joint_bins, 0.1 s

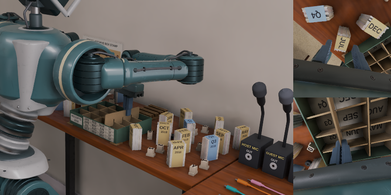R joints 91 29 -95 113 -89 85 -96, 371 -66 877, -5 0 -100, 0 100 0, 2. L joints 105 62 -105 136 -86 84 -72, 314 214 907, 0 1 -100, 57 -82 -1, 49. Torso joints 335. Base. Camera -620 -1021 1377, 72 63 -30, 67 -74 5

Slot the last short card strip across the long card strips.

127 128 125 132 120 126 133 0 128 128 128 128 128 128 128 112 128 128 128 128
